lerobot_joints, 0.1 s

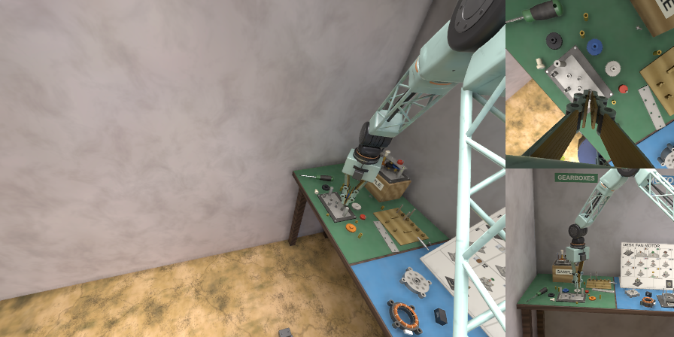R joints -15 46 99 0 35 17, 805 211 910, 0 0 -100, -3 -100 0, 4. Torso joints 158. Camera 53 255 1598, 66 41 -63, 53 -85 0
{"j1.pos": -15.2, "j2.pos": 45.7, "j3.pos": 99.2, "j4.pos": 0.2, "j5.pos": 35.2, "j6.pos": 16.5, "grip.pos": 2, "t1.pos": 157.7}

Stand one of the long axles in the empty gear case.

{"j1.pos": -15.2, "j2.pos": 46.1, "j3.pos": 99.4, "j4.pos": 0.2, "j5.pos": 34.6, "j6.pos": 16.6, "grip.pos": 0, "t1.pos": 157.7}
